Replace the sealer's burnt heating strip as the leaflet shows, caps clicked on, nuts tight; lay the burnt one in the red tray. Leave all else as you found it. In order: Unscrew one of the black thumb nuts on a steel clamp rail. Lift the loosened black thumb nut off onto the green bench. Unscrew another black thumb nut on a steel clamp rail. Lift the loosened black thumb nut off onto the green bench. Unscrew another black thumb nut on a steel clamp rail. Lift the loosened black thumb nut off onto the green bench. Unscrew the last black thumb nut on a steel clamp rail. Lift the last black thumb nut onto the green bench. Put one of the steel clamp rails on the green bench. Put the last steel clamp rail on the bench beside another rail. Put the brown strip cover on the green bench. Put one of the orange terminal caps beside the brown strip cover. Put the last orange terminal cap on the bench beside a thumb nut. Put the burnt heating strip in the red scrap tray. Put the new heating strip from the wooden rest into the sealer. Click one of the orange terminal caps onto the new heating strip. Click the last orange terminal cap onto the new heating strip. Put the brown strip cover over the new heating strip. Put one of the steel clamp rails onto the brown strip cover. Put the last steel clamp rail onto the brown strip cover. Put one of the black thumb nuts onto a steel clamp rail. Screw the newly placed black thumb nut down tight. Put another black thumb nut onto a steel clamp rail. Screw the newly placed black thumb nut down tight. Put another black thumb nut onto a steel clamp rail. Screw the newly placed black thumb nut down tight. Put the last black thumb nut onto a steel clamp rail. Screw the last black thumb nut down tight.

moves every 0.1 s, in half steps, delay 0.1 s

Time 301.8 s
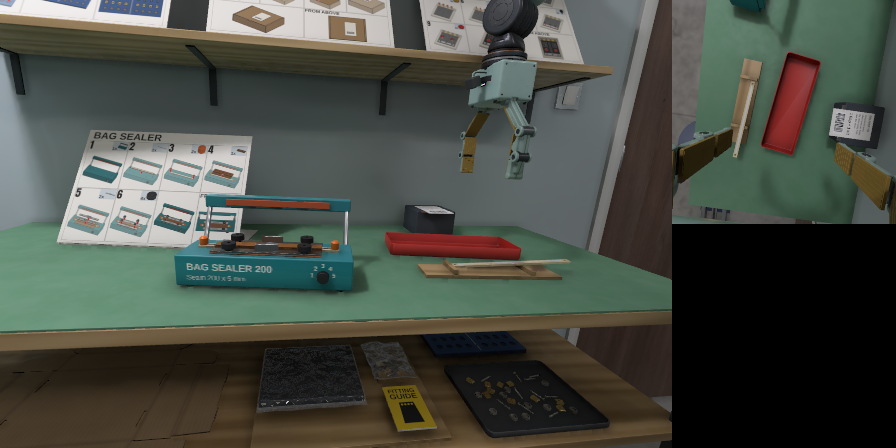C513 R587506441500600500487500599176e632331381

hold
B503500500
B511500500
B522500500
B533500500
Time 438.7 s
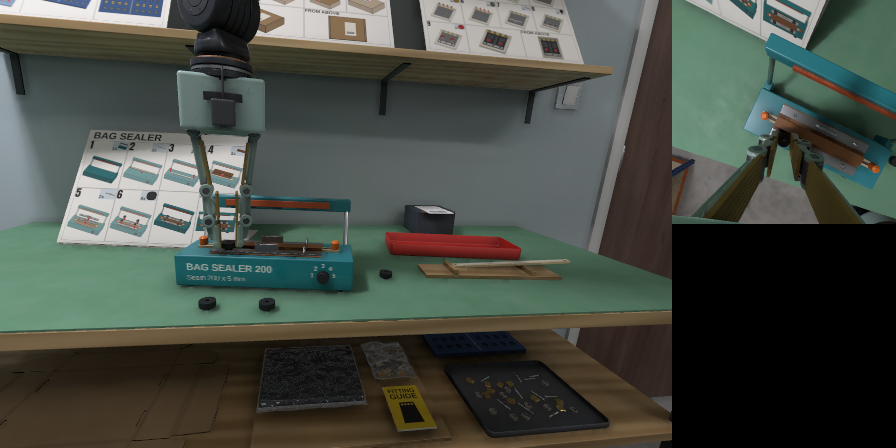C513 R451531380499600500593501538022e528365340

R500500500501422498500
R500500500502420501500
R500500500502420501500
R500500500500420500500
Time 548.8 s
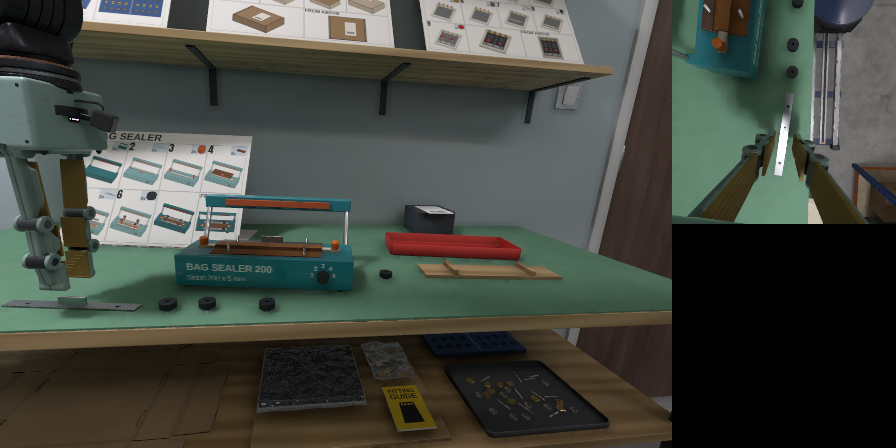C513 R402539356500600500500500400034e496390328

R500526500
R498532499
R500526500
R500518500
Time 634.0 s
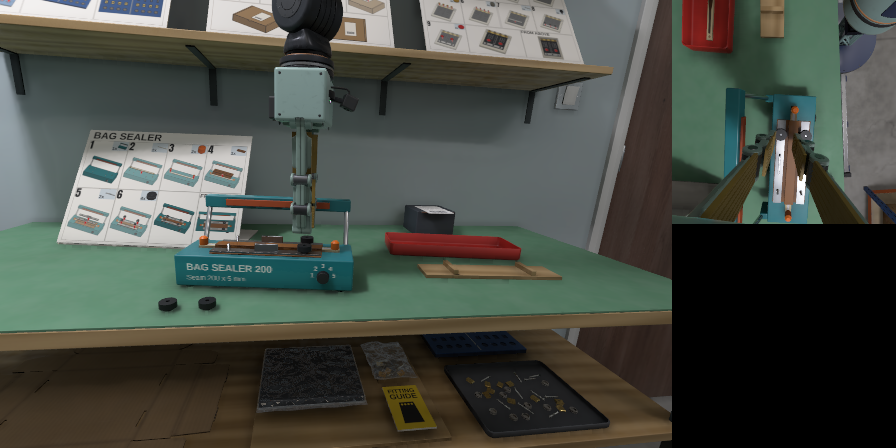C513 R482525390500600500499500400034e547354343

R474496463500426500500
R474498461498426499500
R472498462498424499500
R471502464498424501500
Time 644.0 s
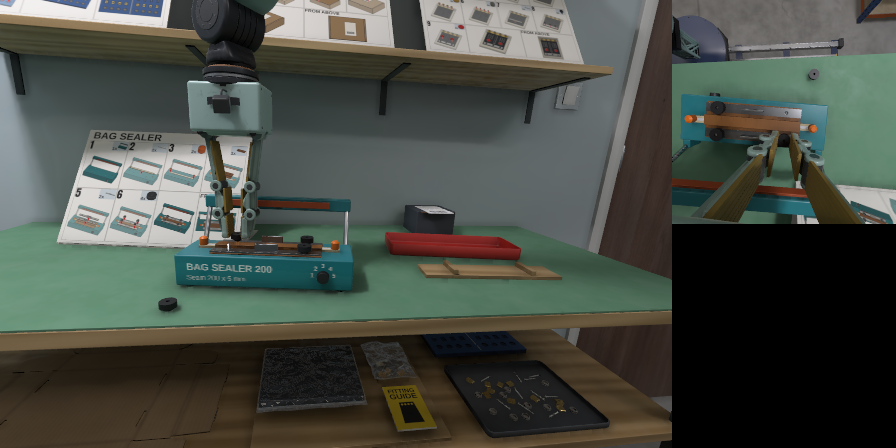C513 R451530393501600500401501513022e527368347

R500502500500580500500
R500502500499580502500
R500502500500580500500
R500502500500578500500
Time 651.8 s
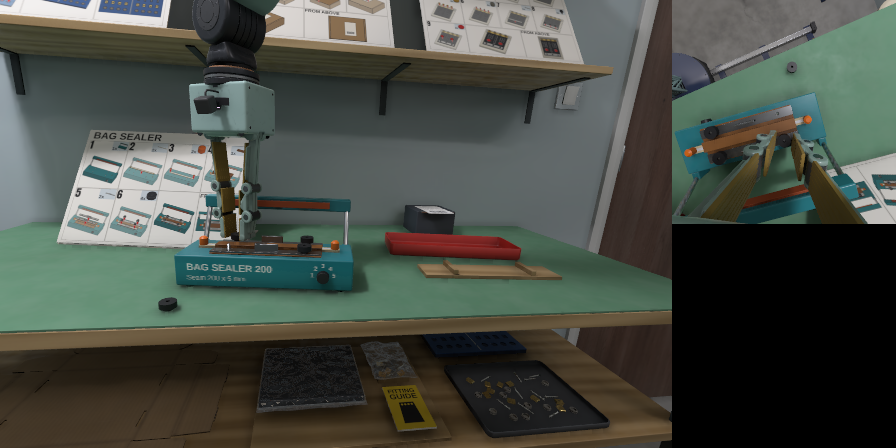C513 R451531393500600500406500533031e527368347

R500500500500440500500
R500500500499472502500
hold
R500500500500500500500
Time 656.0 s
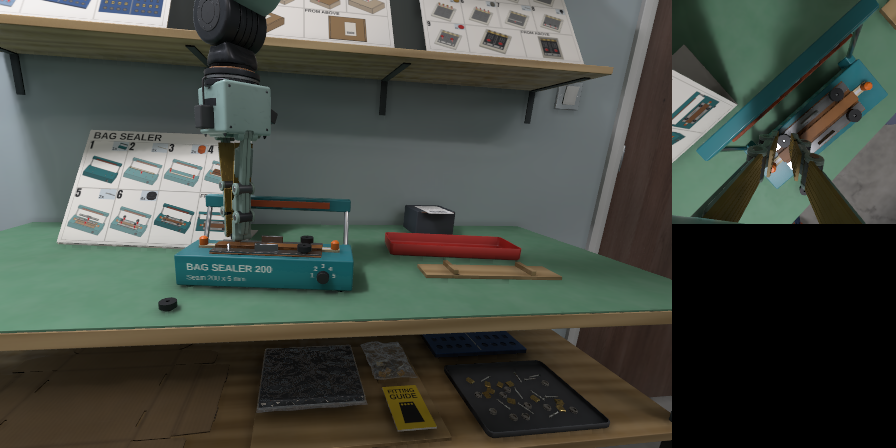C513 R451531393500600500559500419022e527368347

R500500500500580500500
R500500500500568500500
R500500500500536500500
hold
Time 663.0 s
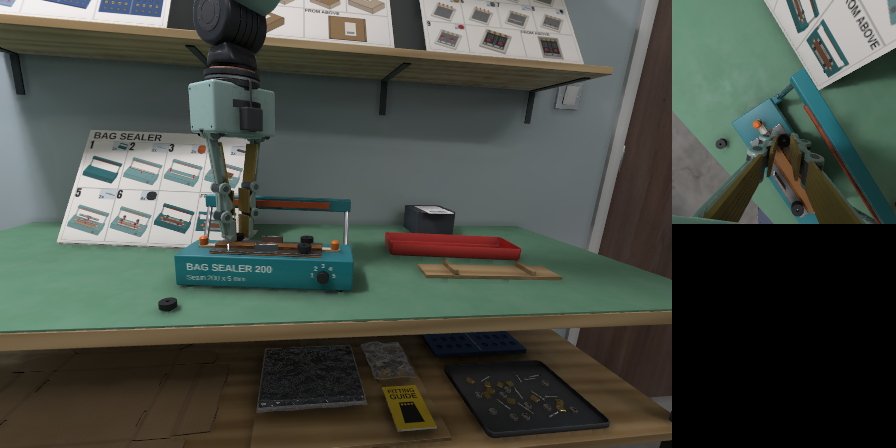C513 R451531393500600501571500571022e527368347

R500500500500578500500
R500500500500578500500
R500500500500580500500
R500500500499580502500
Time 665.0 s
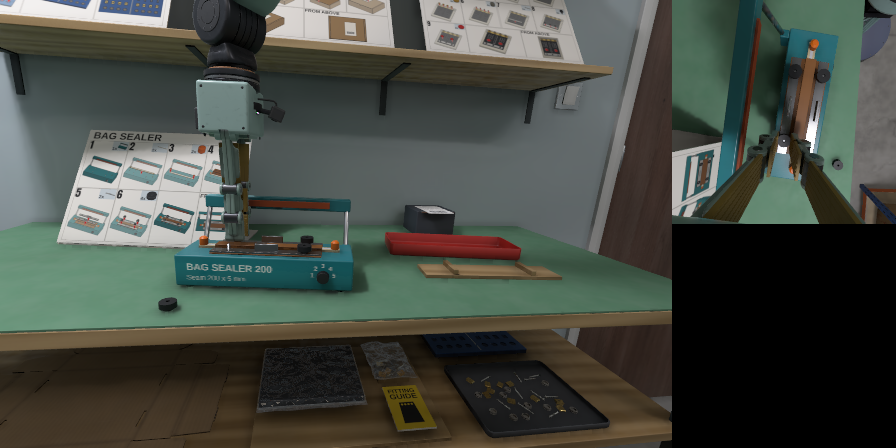C513 R451531393500600500502500400024e527368347

hold
R500500500500496500500
R500500500500470500500
R500500500500440500500
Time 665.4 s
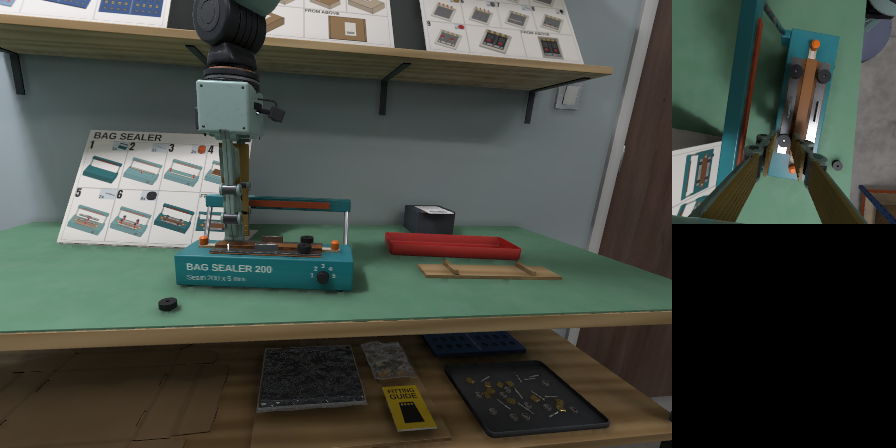C513 R451531393500600500506500400031e527368347

R500500500500422500500
R500500500500420500500
R500500500500420500500
R500500500500420500500
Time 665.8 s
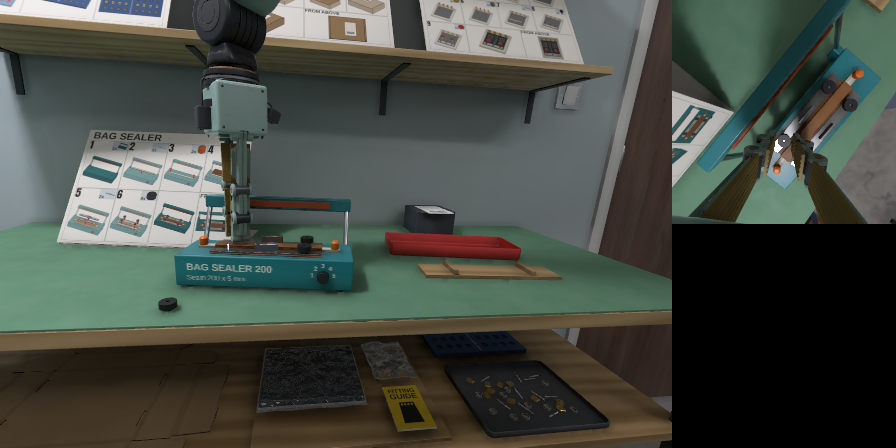C513 R451531393500600500559500419031e527368347

R500500500500420500500
R500500500500422500500
R500500500500422500500
R500500500500420500500
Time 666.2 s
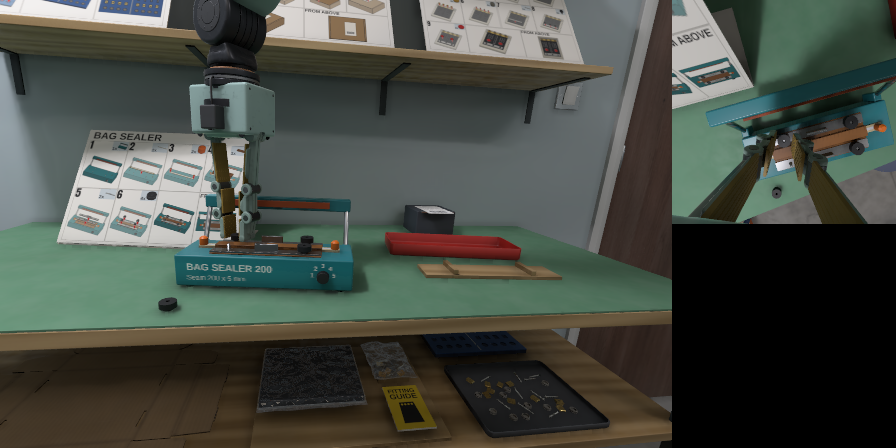C513 R451531393500600500594500467031e527368347

R500500500500420500500
R500500500500422500500
R500500500500422500500
R500500500500420500500
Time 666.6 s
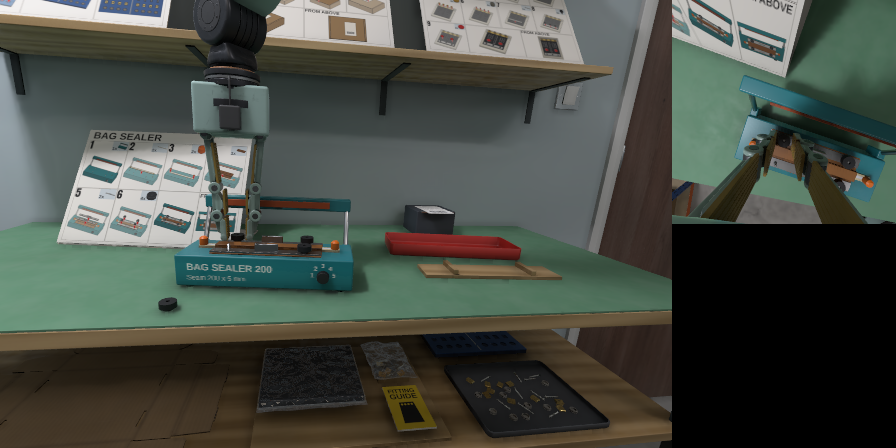C513 R451531393500600500596500526031e527368347

R500500500500420500500
R500500500500420500500
R500500500500422500500
R500500500500422500500
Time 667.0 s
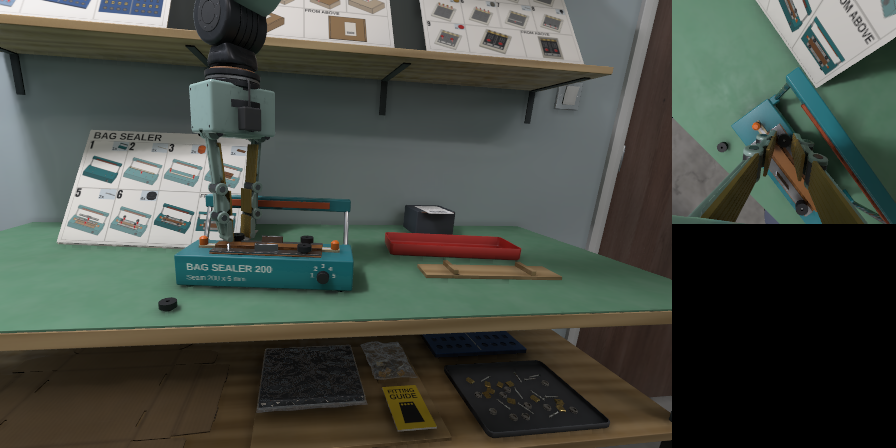C513 R451531393500600500564500577031e527368347

R500500500500422500500
R500500500500420500500
R500500500502420501500
R500500500502420501500
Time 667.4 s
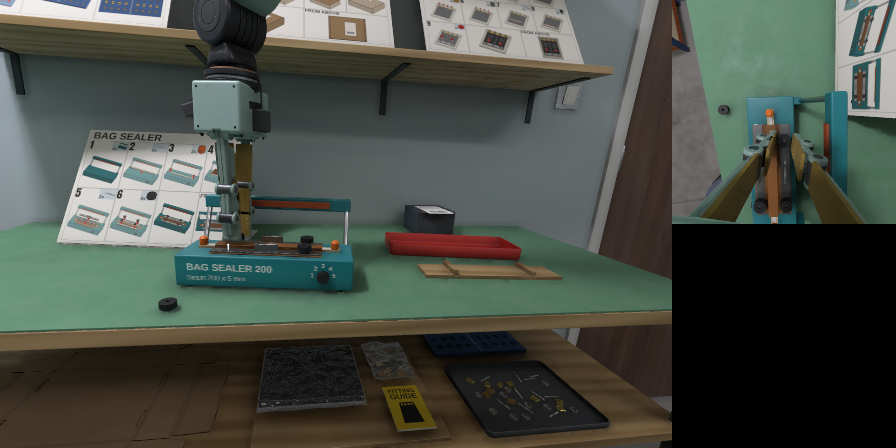C513 R451531393500600500509500600031e527368348

R500498500500422500500
R499500502500422500500
R500500500500420500500
R500500500500420500500
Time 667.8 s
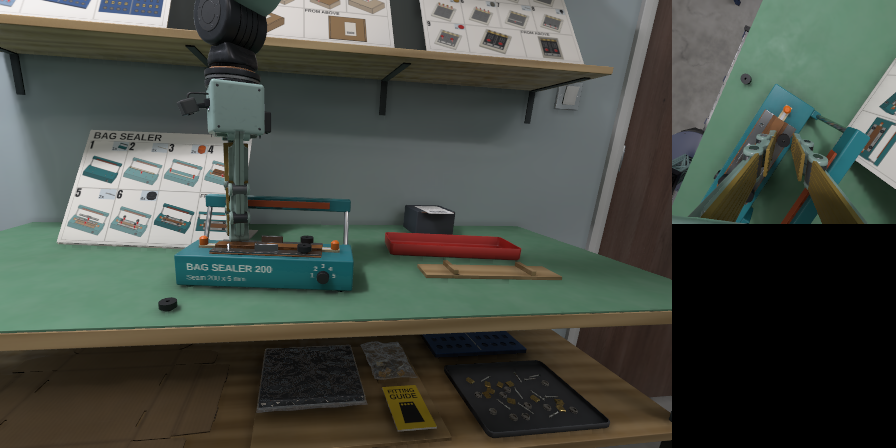C513 R451531393500600500451500587031e527368347

R500500500500420500500
R500500500500422500500
R500500500500422500500
R500500500500420500500
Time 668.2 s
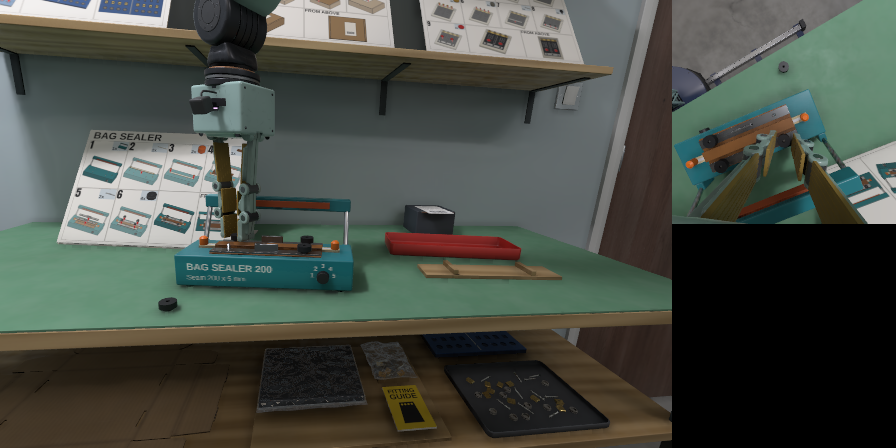C513 R451531393500600500410500544031e527368348

R502500501500422500500
R500500500500446500500
R500500500502478501500
hold
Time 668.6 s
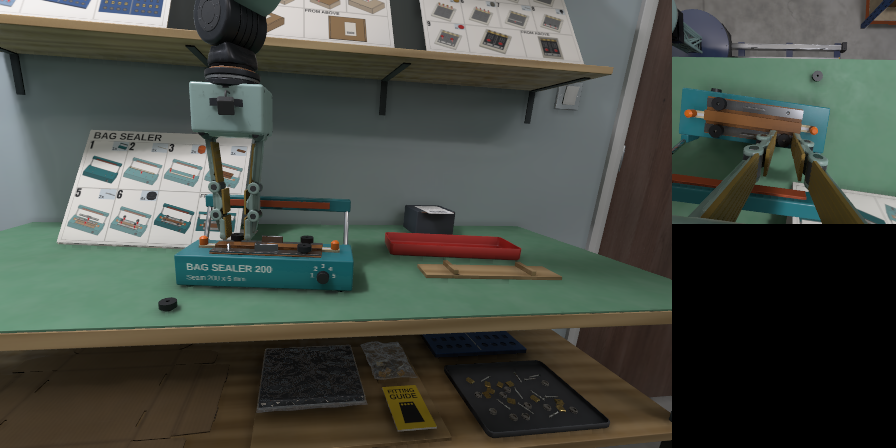C513 R451531393500600500400500498031e527368348

R500500500500500500500
R500500500
hold
R500500500500500500481
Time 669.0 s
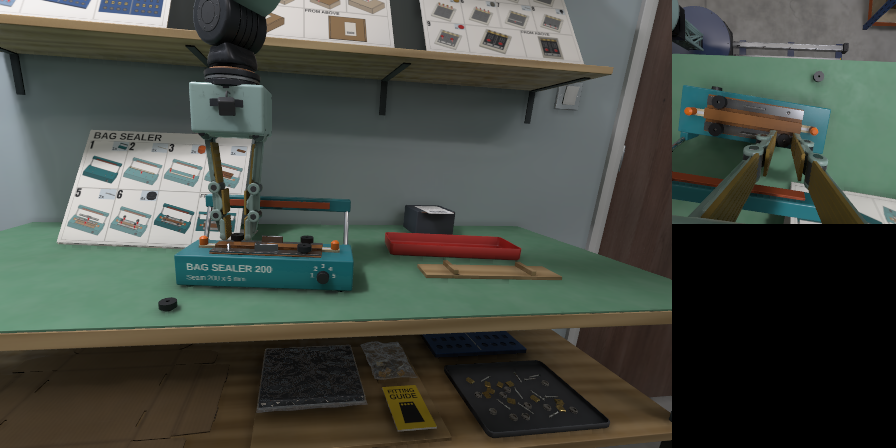C513 R451531393500600500400500497031e527368347

hold
R500500500
hold
R500498500500502500500
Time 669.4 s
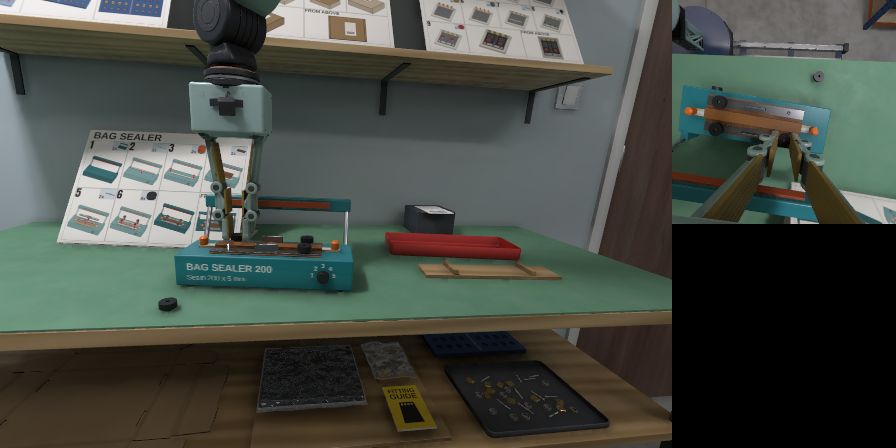C513 R451531393500600500400500497022e527368347

R500498500500526500500
R500498500500558500500
R500498500500578500500
R500498500500582500500
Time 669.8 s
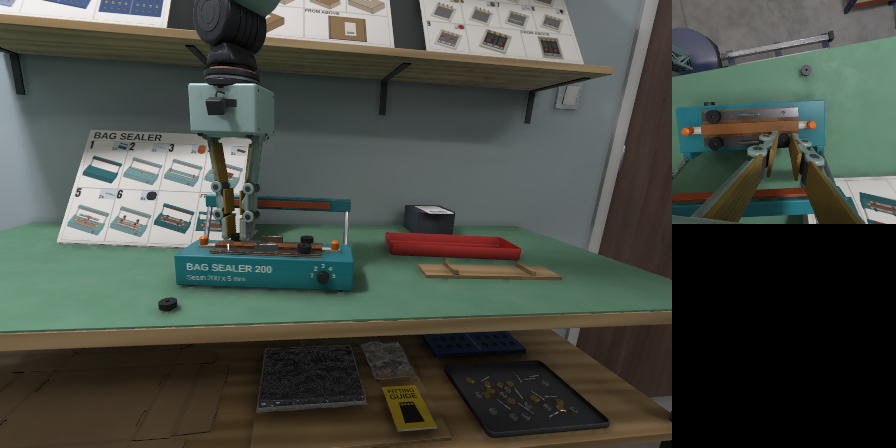C513 R451531393500600500403500526022e527368347

R500500500500582500500
R500500500500582500500
R500498500500582500500
R500498500500582500500
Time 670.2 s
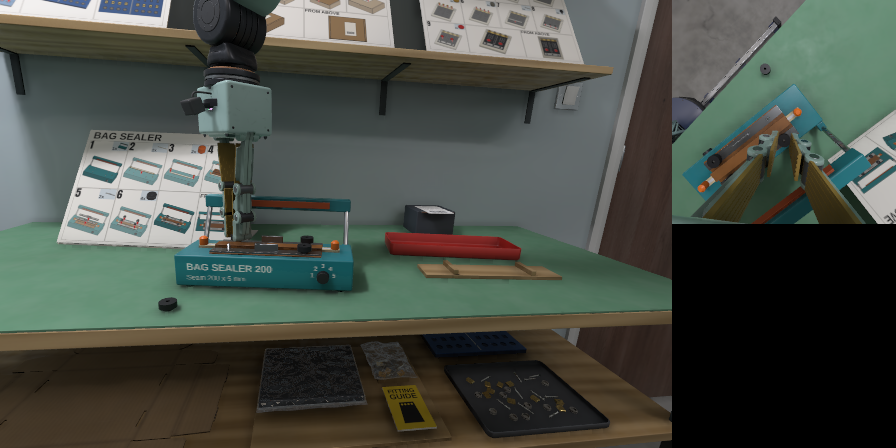C513 R451531393500600500437500578022e527368347

R500498500500582500500
R500498500500582500500
R500500500500582500500
R500498500500582500500
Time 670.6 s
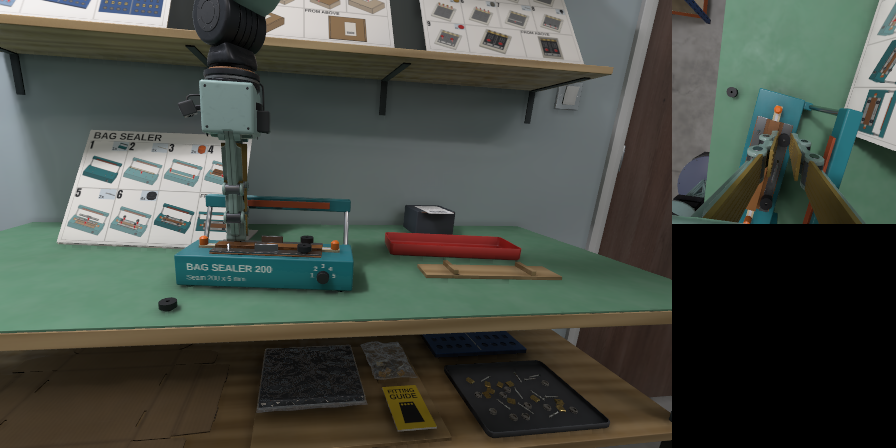C513 R451531393500600500494500600022e527368347

R500498500500582500500
R500498500500582500500
R500498500500582500500
R499498502500582500500
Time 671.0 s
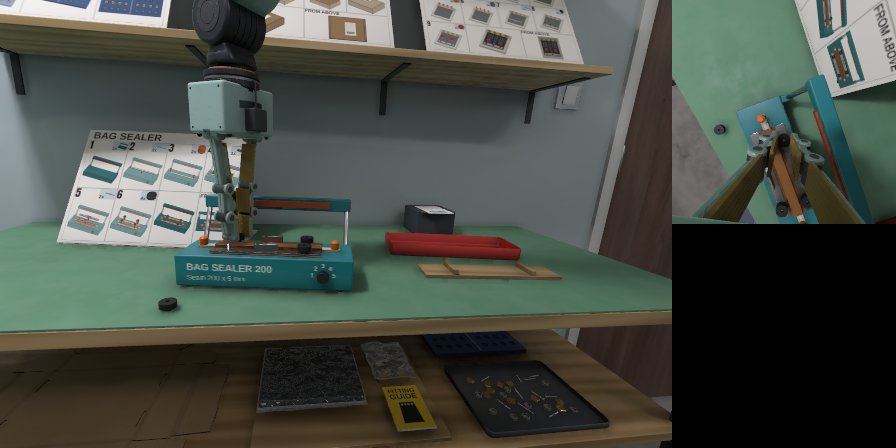C513 R451531393500600500554500584022e527368347

R499498502499582502500
R499498502499582502500
R499498502500582500500
R499498502500582500500
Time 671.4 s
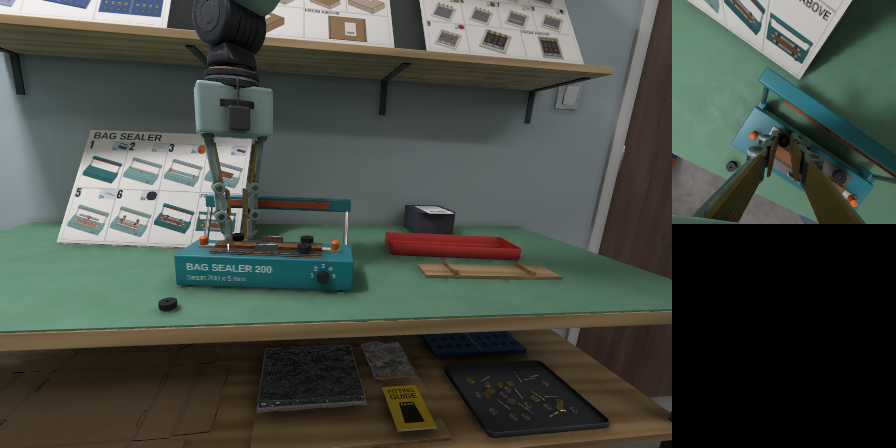C513 R451531393500600500593500537022e527368347

R499498502500582500500
R499498502500582500500
R499498502500582500500
R499498502502582501500
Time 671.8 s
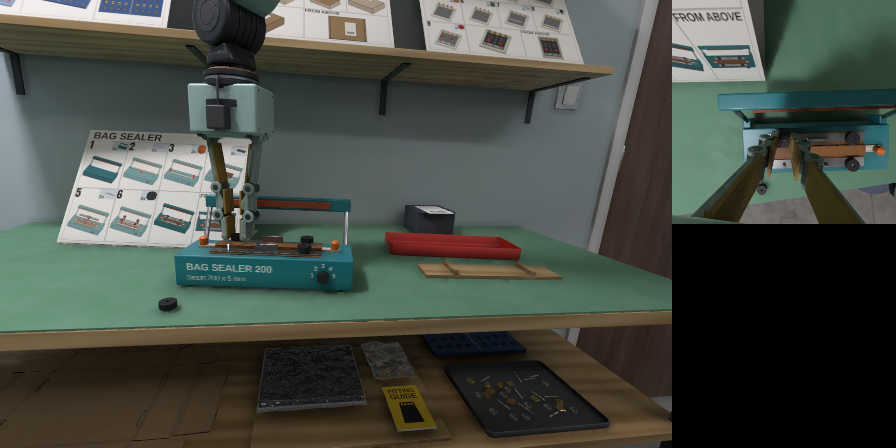C513 R451531393500600500597500476022e527369348

R502498501502582501500
R502498501500582500500
R502498501500582500500
R502498501500582500500
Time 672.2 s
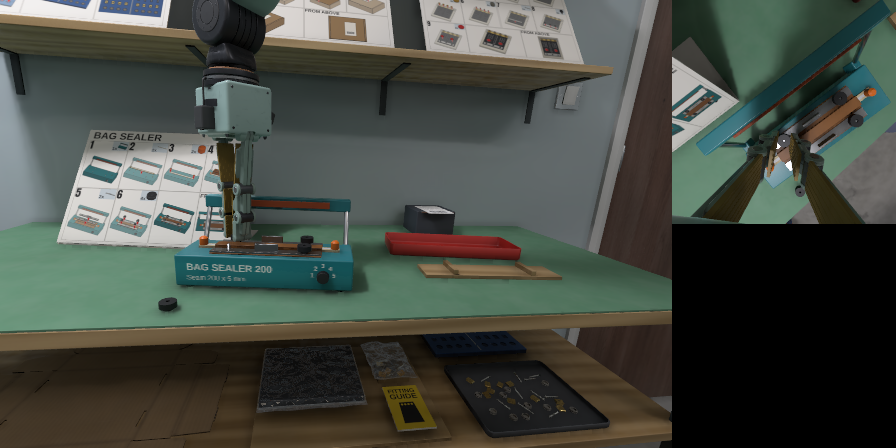C513 R451531393500600500565500424022e527368347

R502498501500582500500
R502498501500584500500
R502498501500584500500
R502498501500566500500
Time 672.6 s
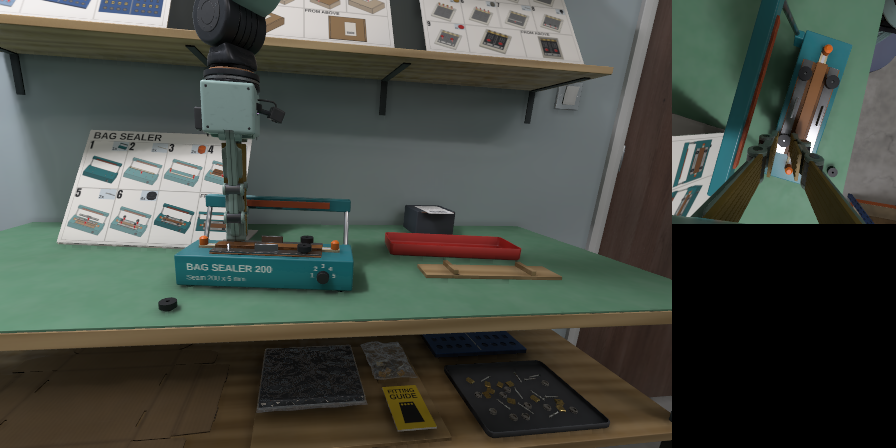C513 R451531393500600500509500400022e527368348

R500498500500534500500
hold
hold
hold
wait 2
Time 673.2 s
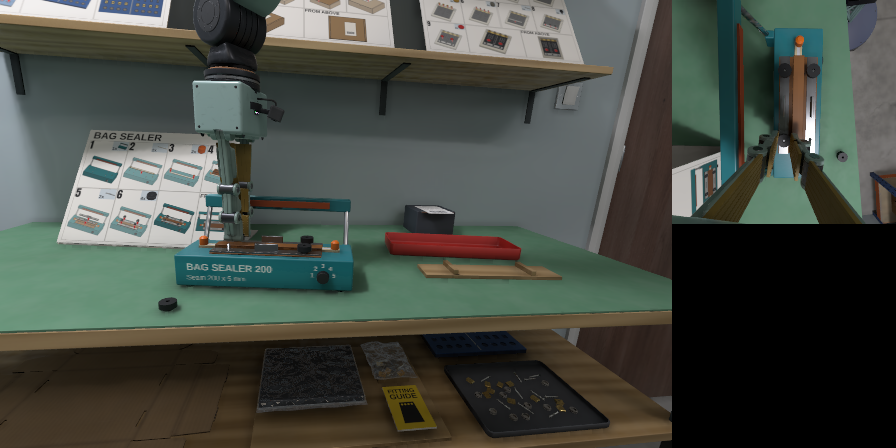C513 R451531393500600500487500401022e527368348

hold
hold
R500498500500502500511
hold
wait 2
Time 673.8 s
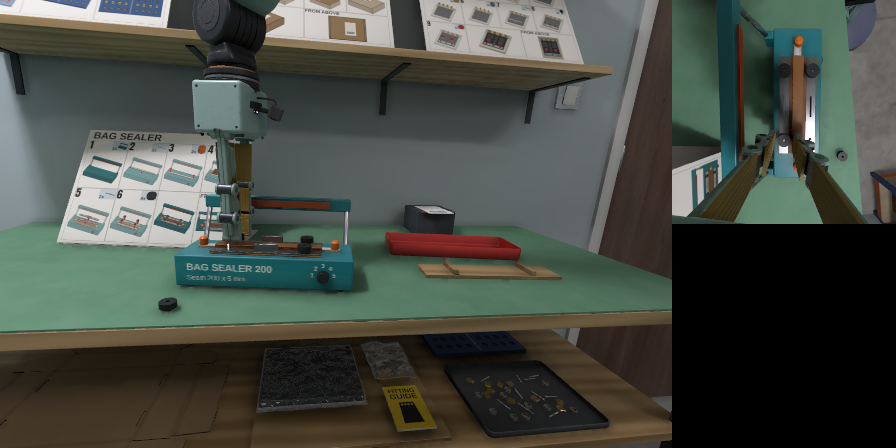C513 R451531393500600500487500401034e527368347

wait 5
R500502500
hold
hold
hold
R500484500
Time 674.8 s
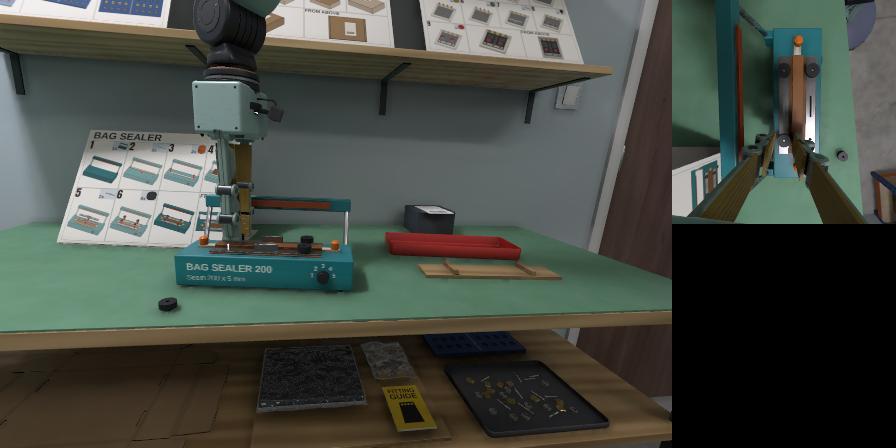C513 R451531393500600500486500401034e527369348

R501470498500494500500
R496464484500466500500
R490474470500438500500
R488482459500424500500
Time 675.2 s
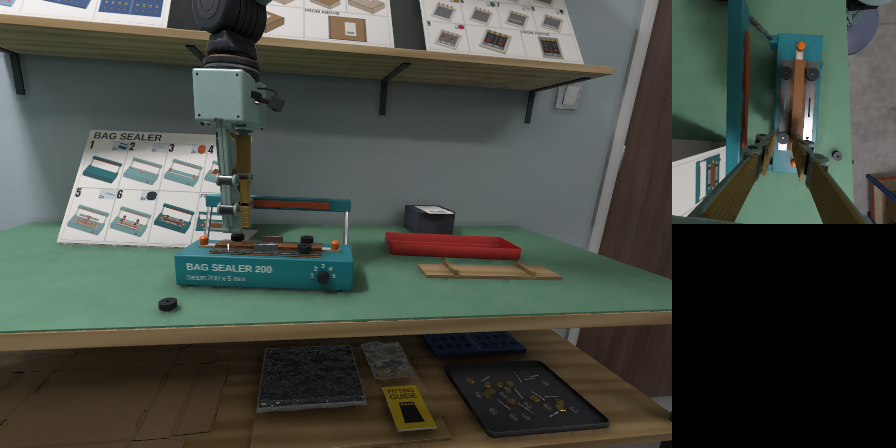C513 R451526392500600500497500400034e529366346

R488490457500420500500
R487496454500420500500
R485498454500420500500
R485500454500422500500
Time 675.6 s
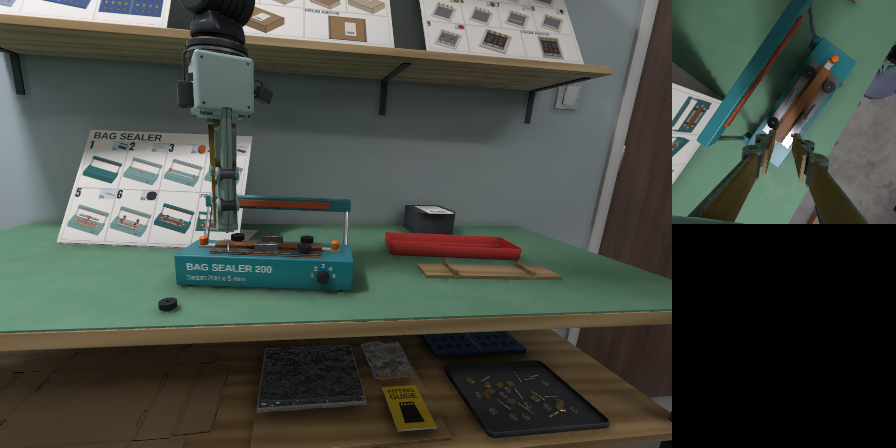C513 R448524383499600500553501415034e529364340

R485502454498422499500
R482504455498420499500
R482506457498420499500
R482510455498422499500
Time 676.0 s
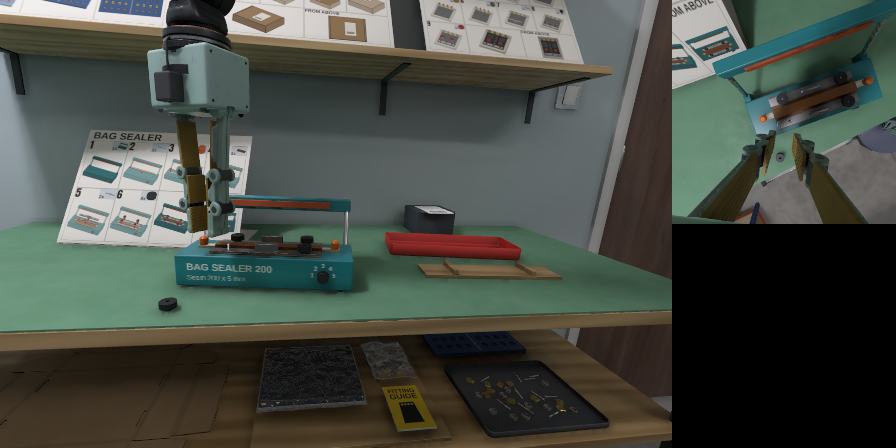C513 R445524373500600501592501461034e527363334

R482512457500422500500
R479518458500422500500
R480522463498422499500
R480528469498420499500
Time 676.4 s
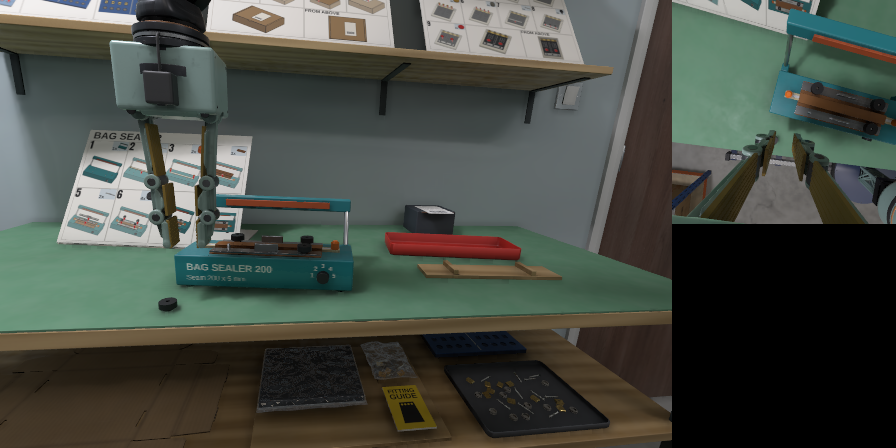C513 R441526363500600501598500519034e523365330

R481532473498420501500
R486538479499422502500
R490542486499428502500
R494536492499446502500
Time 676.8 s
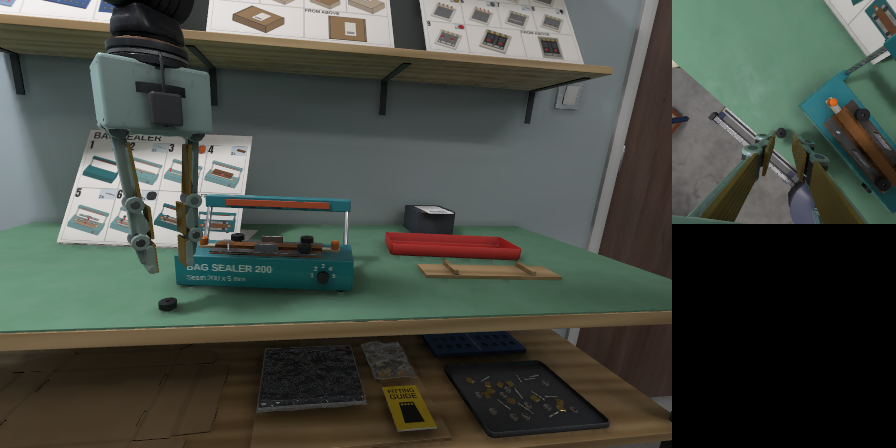C513 R437533357500600501570499572034e518368328

R498526499499468502500
R500512500499486502500
hold
hold
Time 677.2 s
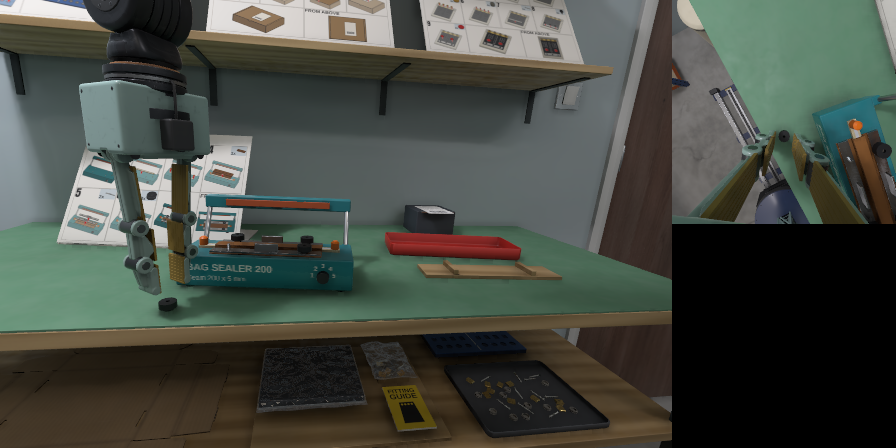C513 R436540356500600500547500588034e515371329

hold
R500512500
R500524500
R500532500
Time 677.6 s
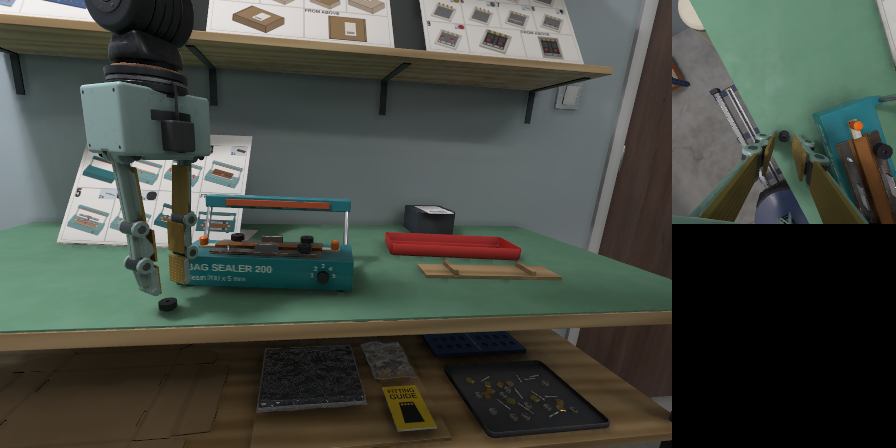C513 R436540356500600500547500588034e514371329

R500526500
R500518500500500500500
R502514501
hold
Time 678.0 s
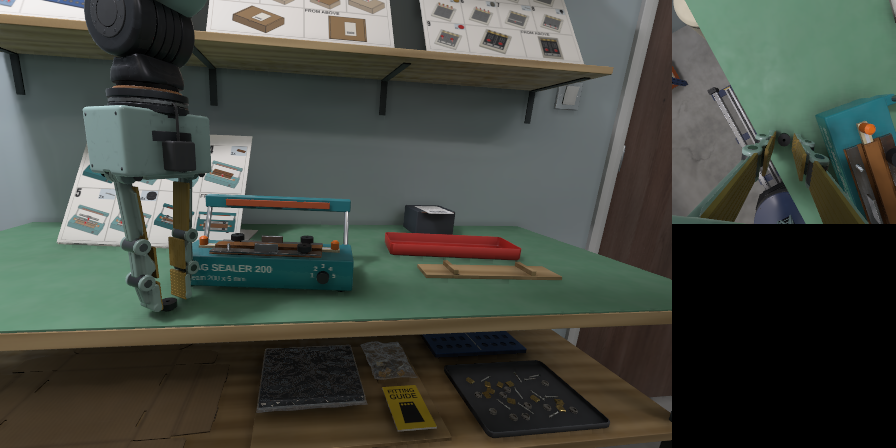C513 R436546356500600500547500588034e512374330

hold
hold
hold
R500502500500500500484
hold
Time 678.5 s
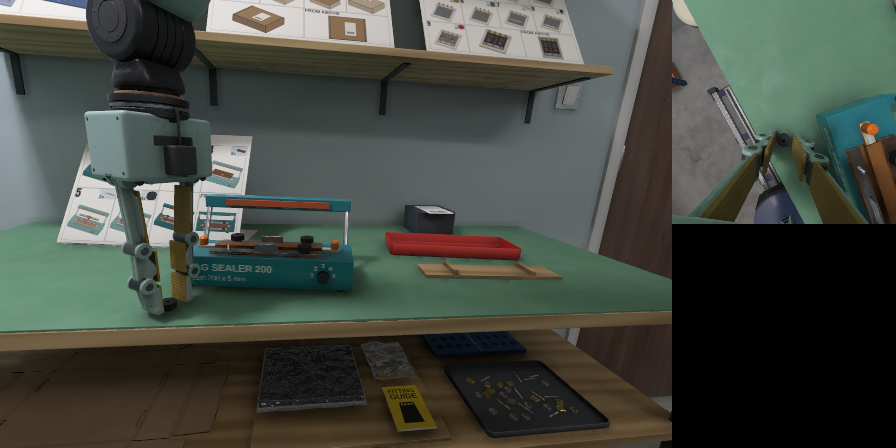C513 R436547356500600500547500588034e511375330

hold
hold
hold
R500500500500500500493
R500500500500500500504
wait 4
R500486500
